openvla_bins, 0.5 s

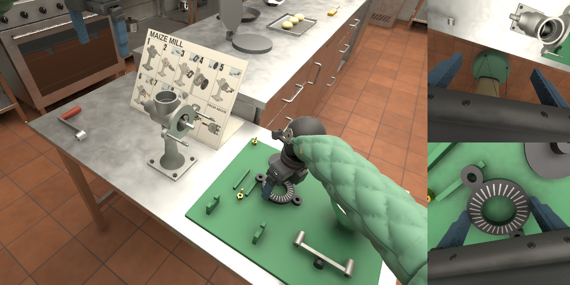R 184 128 734, -11 69 71, 82 -34 46, 92. L -244 -217 569, -5 73 69, 87 37 -33, 110. Base. Camera 620, 4 -73 -69

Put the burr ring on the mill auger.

123 110 113 144 120 123 191 128 128 128 128 128 128 255 128 128 128
